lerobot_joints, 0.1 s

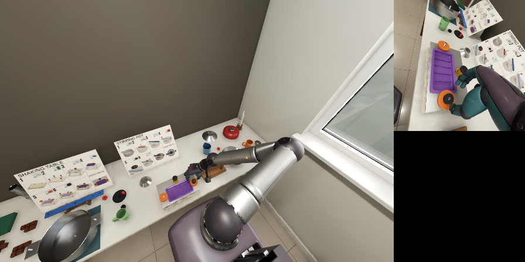R joints 79 80 52 122 110 -19 136, 372 -44 158, 0 1 -100, 51 86 0, 44, tips 15 18 125, 24 76 126, 7 77 125, -10 40 66, -21 39 59. Torso joints 901. Base. Camera 13 113 990, 63 -32 -71, -46 -89 0
{"j1.pos": 79.2, "j2.pos": 79.9, "j3.pos": 52.0, "j4.pos": 121.6, "j5.pos": 109.8, "j6.pos": -19.4, "j7.pos": 136.3, "grip.pos": 46, "thumb_x.pos": 14.5, "thumb_y.pos": 17.6, "thumb_z.pos": 124.6, "index_x.pos": 23.6, "index_y.pos": 76.2, "index_z.pos": 125.5, "middle_x.pos": 6.5, "middle_y.pos": 76.7, "middle_z.pos": 125.1, "ring_x.pos": -9.7, "ring_y.pos": 40.3, "ring_z.pos": 66.0, "little_x.pos": -21.4, "little_y.pos": 39.2, "little_z.pos": 59.3, "t1.pos": 901.1, "forward.pos": 0.0, "left.pos": 0.0, "turn_left.pos": 0.0}

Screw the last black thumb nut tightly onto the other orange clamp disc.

{"j1.pos": 78.9, "j2.pos": 89.8, "j3.pos": 62.5, "j4.pos": 112.9, "j5.pos": 119.4, "j6.pos": -46.5, "j7.pos": 106.3, "grip.pos": 46, "thumb_x.pos": 14.6, "thumb_y.pos": 17.4, "thumb_z.pos": 124.6, "index_x.pos": 23.6, "index_y.pos": 76.3, "index_z.pos": 125.5, "middle_x.pos": 6.8, "middle_y.pos": 76.8, "middle_z.pos": 125.1, "ring_x.pos": -9.8, "ring_y.pos": 40.0, "ring_z.pos": 65.4, "little_x.pos": -20.8, "little_y.pos": 39.3, "little_z.pos": 58.9, "t1.pos": 901.2, "forward.pos": 0.0, "left.pos": -0.1, "turn_left.pos": 0.0}
